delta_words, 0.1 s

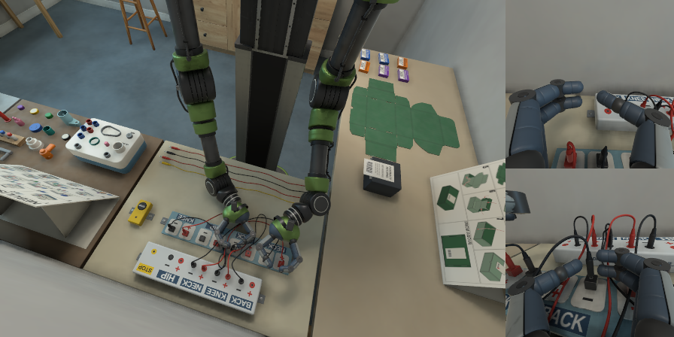R -16 757 167, -3 1 -100, -100 -2 3, 18, tips 0 -18 129, 12 17 131, -12 17 130. L 102 683 94, -28 7 -96, -96 4 29, 18, tips 0 18 129, 12 -17 131, -12 -17 131. Base. Camera 810, 5 85 52, 100 -6 0

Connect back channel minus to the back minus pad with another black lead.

R up 7 near 2 tipaway 4 tipleft 1 close 1t500500500i500500500m500500500 L right 0 close 1t500500500i500500500m500500500 B500500500
